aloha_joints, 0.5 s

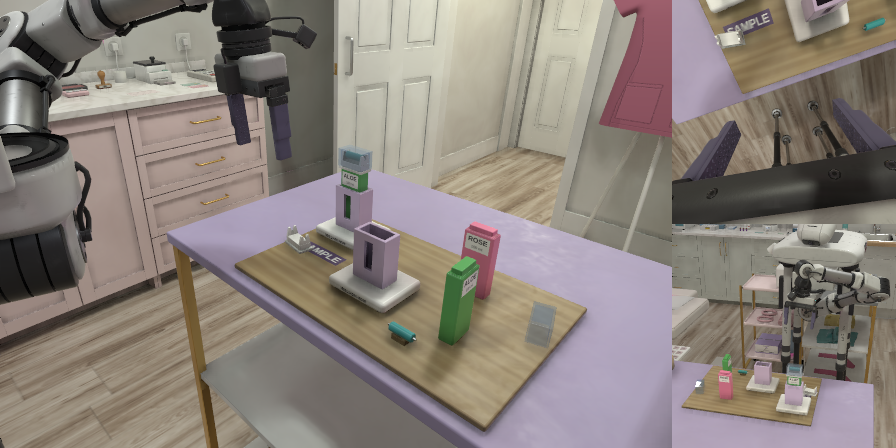R joints -75 113 53 123 51 100 -57, 552 6 257, 7 -5 -100, -6 -100 5, 100. Torso joints 576. Camera 188 -542 453, 61 65 -45, 73 -68 1
[-1.315, 1.971, 0.919, 2.154, 0.894, 1.744, -1.001, 0.91, 0.576]

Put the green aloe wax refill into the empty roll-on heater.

[-1.062, 1.835, 1.012, 2.155, 1.088, 1.565, -0.671, 0.65, 0.576]
